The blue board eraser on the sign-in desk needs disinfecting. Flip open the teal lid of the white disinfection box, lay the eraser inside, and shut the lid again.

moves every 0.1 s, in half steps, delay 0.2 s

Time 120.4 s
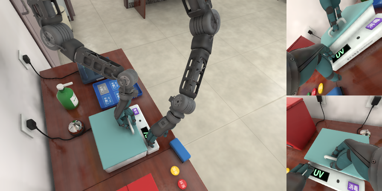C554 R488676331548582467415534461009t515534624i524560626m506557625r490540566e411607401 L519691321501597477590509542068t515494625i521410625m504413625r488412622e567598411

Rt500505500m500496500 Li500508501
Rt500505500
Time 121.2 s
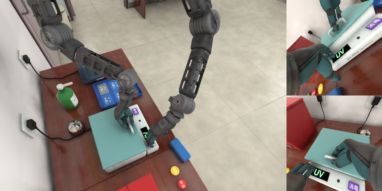C554 R488676331548582467415534461000t516545622i523559625m506549624r490540564e411607401 L519691321500597477590509542068t515494625i521410625m504413625r488412622e567598411

R495476498500500496500t504534477m499488492r500500497
R492474498502500495500t504534477r500501497 Li501511500
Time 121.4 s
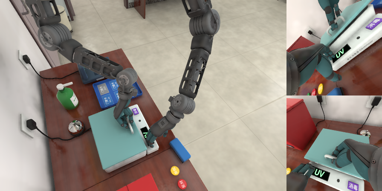C554 R487673331549581468415535461000t517547622i524557624m506544621r490541562e409606399 L519691321500597477590509542067t515494625i521411625m504413625r488412622e567598411

R486464494503500494500m499490494r500501498 Li501511500
R479450491502502492500m499492495r500501498 Li501511500
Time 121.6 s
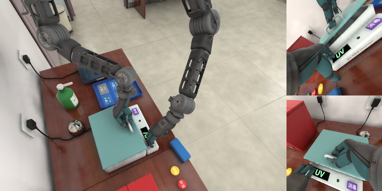C554 R487670330550581469416537460000t517547621i526556624m505542620r490541559e406607399 L519691321500597477590509542067t515494625i521411625m504413625r488412622e567598411

R470438487503502489500i493480490r500501498e453500493 Li501511500
R458432482505502488500e445496491
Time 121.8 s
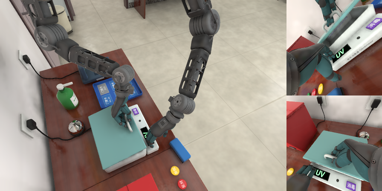C554 R486667330552580470417539461000t518548621i526556624m505541620r490543558e405607399 L519691321501597477590509542067t515494625i521412625m504413625r488412622e567598411

R445428473506502486500e437494493 Li501511501
R433430468506500486500e434492495
